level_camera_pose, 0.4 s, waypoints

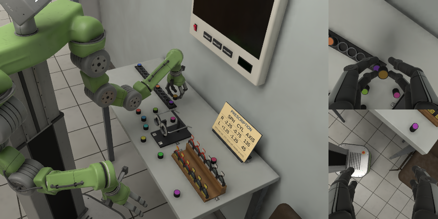R -117 995 651, 19 95 25, 92 -9 -39, 126, tips 18 -74 147, 18 74 147, -18 74 147, -18 -74 147. L 97 1020 1354, 10 99 14, 85 -1 -53, 20, tips 18 18 146, 18 -18 146, -18 -19 146, -18 20 147. Base. Camera 1100, 2 64 77, 100 -3 0
R471749413519595525592491461126t500500500i500500500m500500500r500500500 L524755589510599514585499447020t500500500i500500500m500500500r500500500 B500500500

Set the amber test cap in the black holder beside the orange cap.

R471749413520595525592491461126 L511755610505599512594500465020m500509497r500490497
